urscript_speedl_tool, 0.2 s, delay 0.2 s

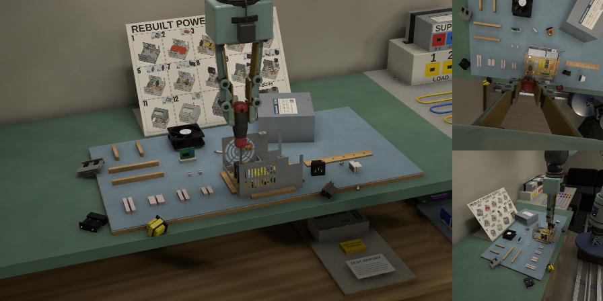R 8 608 1348, -1 100 0, 96 2 28, 30. Base. Camera 816, -2 46 89, 100 3 0

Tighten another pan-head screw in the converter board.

speedl(in_tool([-0.002, 0.002, 0.000, -0.04, 0.01, 1.32]), a=5)
rq_move(224)
set_base([0.000, 0.000, 0.00])
